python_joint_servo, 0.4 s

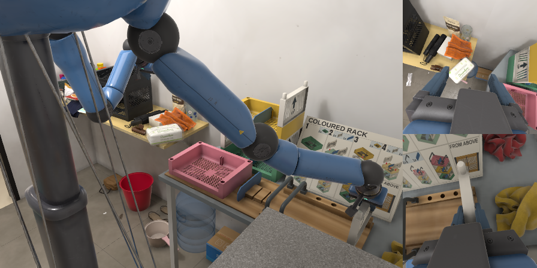R joints 50 38 40 32 -58 -63, 572 -638 952, 59 1 -81, 2 -100 0, 26. L joints 19 15 117 7 -93 -8, 592 361 1172, 64 9 -77, 14 -99 0, 94. Torso joints 832. Base. Camera -412 -775 1624, 68 58 -45, 65 -76 0
right.servo_j([0.867, 0.666, 0.702, 0.567, -1.013, -1.107])
right.gripper.move(0.026)
left.servo_j([0.330, 0.266, 2.046, 0.125, -1.621, -0.139])
left.gripper.move(0.094)
torso.move(0.832)
base.move(0.000, 0.000, 0.000)

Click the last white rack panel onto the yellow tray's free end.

right.servo_j([0.848, 0.470, 1.269, 0.482, -1.327, -0.888])
right.gripper.move(0.000)
